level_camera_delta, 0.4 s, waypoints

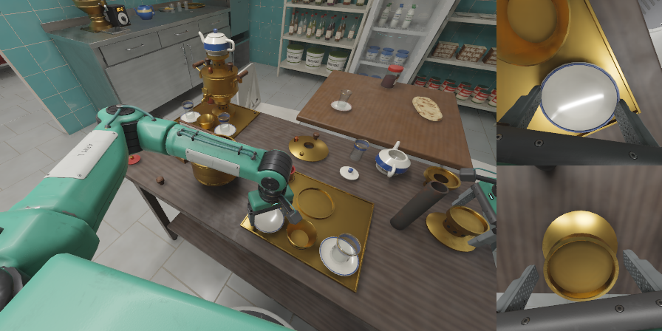R 586 489 261, 0 100 1, 33 -1 94, 110. L 58 535 303, 0 100 2, -95 1 -31, 92. Base. Head 15 46. Camera 1278, 0 72 69, 100 0 0

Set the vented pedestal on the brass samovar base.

R500501500500498500460 L500502500499501501496 B500500500
